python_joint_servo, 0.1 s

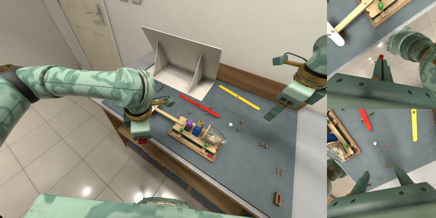R joints 120 67 -110 115 -116 106 -30, 423 -333 191, 0 -1 -100, 68 -73 0, 69. L joints 86 31 -85 129 121 -117 -121, 334 86 126, 0 -1 -100, -98 -22 0, 3. Torso joints 334. Base. Camera 143 6 513, 62 6 -78, 9 -100 0
right.servo_j([2.089, 1.173, -1.925, 2.009, -2.018, 1.847, -0.525])
right.gripper.move(0.069)
left.servo_j([1.502, 0.535, -1.484, 2.253, 2.114, -2.040, -2.105])
left.gripper.move(0.003)
torso.move(0.334)
base.move(0.000, 0.000, 0.000)

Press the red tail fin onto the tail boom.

left.servo_j([1.522, 0.537, -1.493, 2.219, 2.115, -2.020, -2.027])
left.gripper.move(0.000)
base.move(0.000, 0.000, 0.001)
